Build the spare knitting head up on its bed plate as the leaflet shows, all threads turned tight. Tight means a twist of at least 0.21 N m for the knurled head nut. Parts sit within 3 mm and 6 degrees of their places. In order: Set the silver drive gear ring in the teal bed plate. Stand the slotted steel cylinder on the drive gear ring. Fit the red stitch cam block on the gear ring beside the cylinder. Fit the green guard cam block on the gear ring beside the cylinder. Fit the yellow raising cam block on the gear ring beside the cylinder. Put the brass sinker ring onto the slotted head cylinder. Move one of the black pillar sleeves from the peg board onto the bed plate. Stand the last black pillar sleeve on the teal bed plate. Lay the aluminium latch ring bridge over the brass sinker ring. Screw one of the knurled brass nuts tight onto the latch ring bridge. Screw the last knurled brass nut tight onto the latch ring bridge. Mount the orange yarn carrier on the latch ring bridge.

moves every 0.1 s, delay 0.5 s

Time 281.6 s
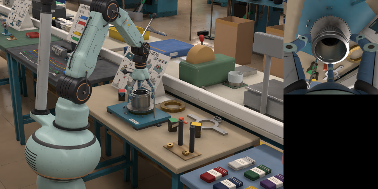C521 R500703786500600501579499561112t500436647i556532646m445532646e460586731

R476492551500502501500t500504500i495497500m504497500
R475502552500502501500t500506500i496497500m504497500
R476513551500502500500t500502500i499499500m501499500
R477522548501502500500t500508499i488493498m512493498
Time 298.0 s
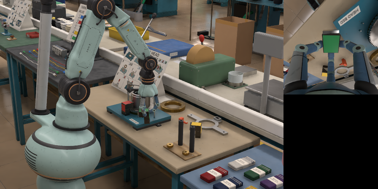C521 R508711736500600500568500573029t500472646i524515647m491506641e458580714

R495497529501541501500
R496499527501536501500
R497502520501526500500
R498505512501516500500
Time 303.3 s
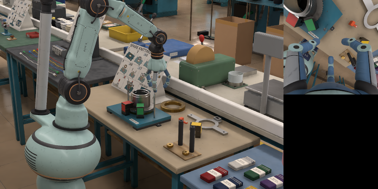C521 R526685746500600505570504428066t500459647i535520647m465521646e457579713

R545528476499513499500
R544529477499512499500
R541531479498512499500
R536532482498511499500
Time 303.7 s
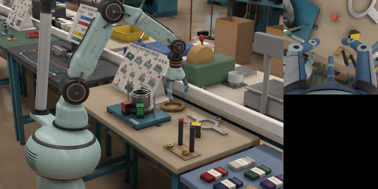C521 R549696734499600503551503414066t500459647i535520647m465521646e475588715

R525528488499507499500
R513520493500504499500
R505511497
hold
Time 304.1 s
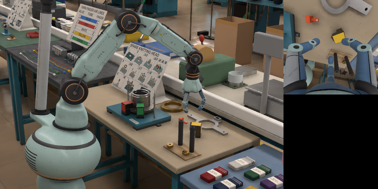C521 R565707726499600501537502407066t500459647i535520647m465521646e492600713

hold
hold
hold
R499510500
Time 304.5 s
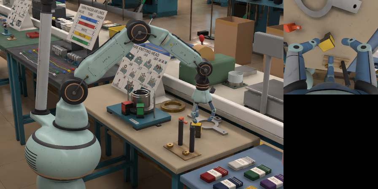C521 R573716722499600501530501404066t500459647i535520647m465521646e499607712

R498519500499501500500t500501500i499499500m500499500
R499522501t500505499i494496499m505497499
R500518501t500501500i499499500m500499500
R500511500t500505499i494496499m506496499
R500504499t500499500i502501500m499501500
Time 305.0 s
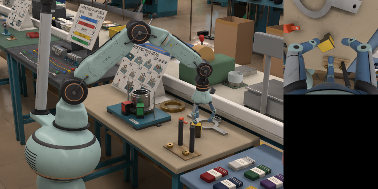C521 R572717722500600501530501405066t500459647i535520647m465521646e500608712

hold
Rt500505501i495498501m504498501
Rt500511501i490495501m509495501
Rt500512500i490494500m510494500
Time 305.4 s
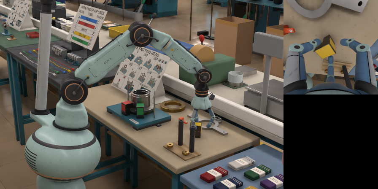C521 R572725722499600500529500404060t500462646i532518646m467519646e502611713

Rt500508500m510494500
Rt500506497i493496497m506496497
Rt500514493i484491491m516490491
Rt500522489i477487486m525484485
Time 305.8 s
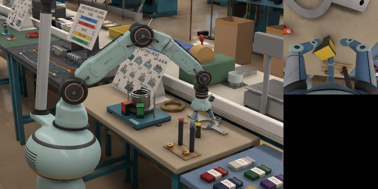C521 R572725722500600500529500404055t500465647i530517647m469518646e502611713

Rt500519492i484491491m521484488
Rt500520491i488493493m521481487
Rt500521490i487493492m522480485
Rm522479485
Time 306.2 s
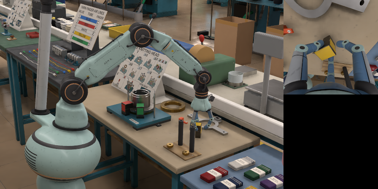C521 R572725722500600500529500404039t500470647i520511645m475516647e502611713

hold
Rt500521491m522478486
hold
hold
R500498500m521477485
R500497500
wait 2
R500490501i488494493m521477485
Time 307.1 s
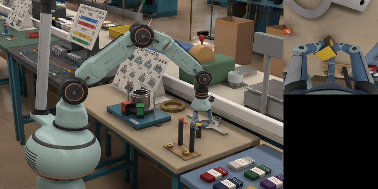C521 R572725722500600500529500404030t500473646i512507641m478517645e502611713

R498482503500498500500
R494474511500492500500
R488469520500485500500
R482464530500477500500t500522490i489495493m521476485
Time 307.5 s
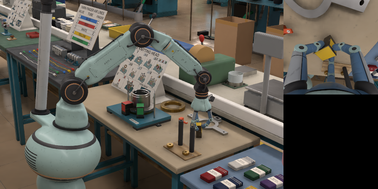C521 R572725722500600500529500404030t500472646i511506641m477516645e502611713

R478464537500472500500
R474466541500468501500
R472469541500466501500
R468471541500464501500i490495494m522476484
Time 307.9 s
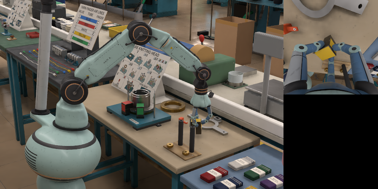C521 R570716726500600500540500408030t500472646i511506640m477516645e497606715

R467473540500464501500
R464474539500463501500
R463476538500463501500
R461477536500462501500t500523490i491495495m522475484
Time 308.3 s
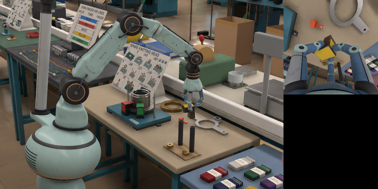C521 R560703741501600500573499432030t500472646i510507640m476515646e486597720

R459478535500461501500
R457479533500461501500
R455480531500461501500
R453481529500461501500
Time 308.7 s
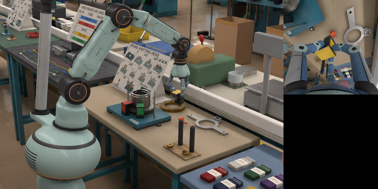C521 R545692759501600500598499481030t500472646i510507640m476515646e474590724

R451483527500460501500
R450486525500460501500t500522490i492496496
R449490523500461501500
R447497521500461501500
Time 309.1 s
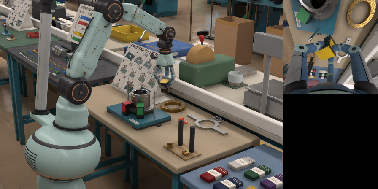C521 R527684774501600500592499540030t500472646i510507640m476515646e463585724

R448507518500462500500
R454522514500467500500
R461534511500473501500t500523489i493495495m521475484
R472544508500481501500
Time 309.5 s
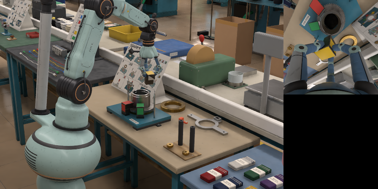C521 R506678785500600500553500585030t500472646i510507641m475515646e454581723

R481548505500487500500
R490545502500493500500
R495536500500497500500t500522490i494496496
R498525500
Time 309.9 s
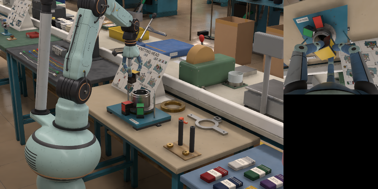C521 R482687793500600500497500600030t500472646i510507641m475514646e450580725

R499515500
R500506500
R501500499500500500500
hold
